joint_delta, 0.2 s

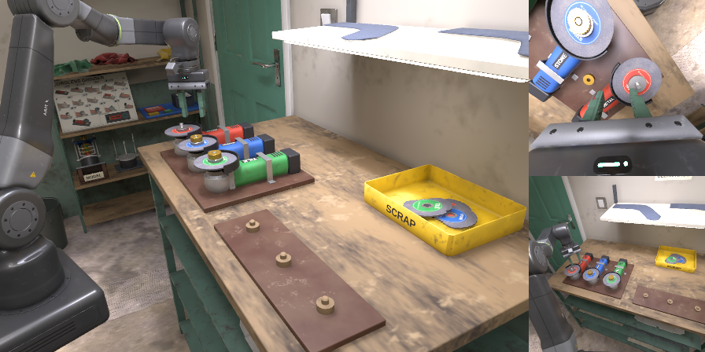R joints -19 37 62 0 82 -14, 618 121 149, 0 0 -100, -55 84 0, 44. Torso joints 360. Base. Camera -53 -884 474, 62 67 -42, 71 -70 -7

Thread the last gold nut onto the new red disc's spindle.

R544526459499514238500 B500500500
